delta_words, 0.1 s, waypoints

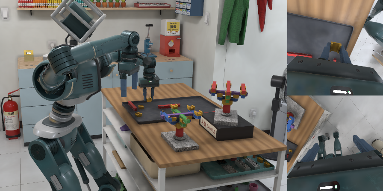R -50 408 1411, 0 100 0, -33 0 -95, 110. L 40 619 1972, 0 100 0, -96 0 -27, 30. Base. Camera 1551, 1 29 96, 100 -2 0

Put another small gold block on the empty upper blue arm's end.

R up 1 L right 11 up 13 near 49 cw 2 close 4 B500500500
